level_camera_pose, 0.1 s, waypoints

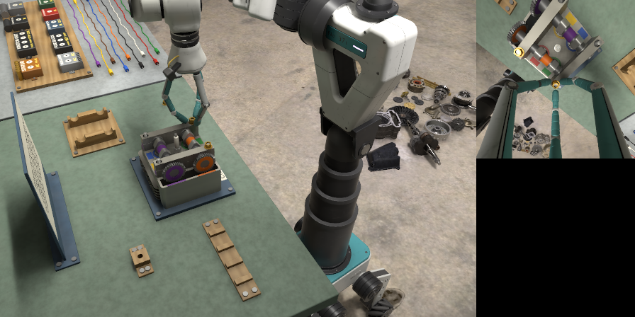R -109 646 851, 0 100 0, -63 0 77, 21, tips 0 -17 200, 15 8 200, -15 8 200. Camera 777, 0 68 74, 100 0 0
R473661463500600500437500577021t500500500i500500500m500500500

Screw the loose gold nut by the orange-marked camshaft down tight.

R473661463500600500403501525021m501500500
